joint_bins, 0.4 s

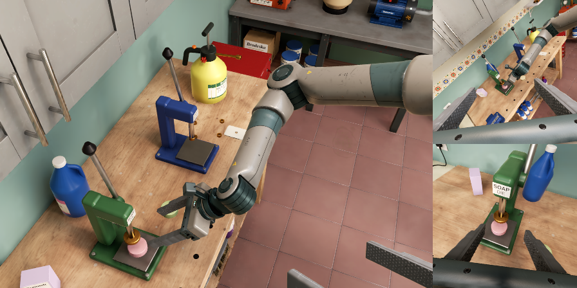R joints 45 52 -70 107 10 -73 -93, 688 -380 132, 70 -28 -66, -38 -92 -2, 86. L joints 64 26 -28 138 -101 88 6, 479 2 557, 32 -80 -50, -94 -19 -29, 128. Torso joints 800. Camera 685 183 1031, -17 -66 -73, -97 26 0

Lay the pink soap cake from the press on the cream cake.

130 118 127 111 133 131 124 171 128 128 128 128 128 128 128 255 128
